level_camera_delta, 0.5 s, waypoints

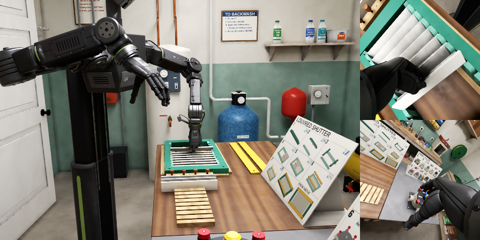R -84 126 818, 0 100 0, 95 0 -33, 81, tips 13 -10 103, 18 89 104, 3 90 105, -11 90 102, -24 88 86. L 50 483 1534, -5 75 66, -3 -66 75, 0, tips 13 -32 103, 20 -44 105, 5 -44 105, -9 -35 47, -18 -35 43. Base. Camera 539, 0 21 98, 100 2 0

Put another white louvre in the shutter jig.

R500500500500500500500 L498506508500501499500t506464477i495518490m498518489r501501501l500500500 B500500500
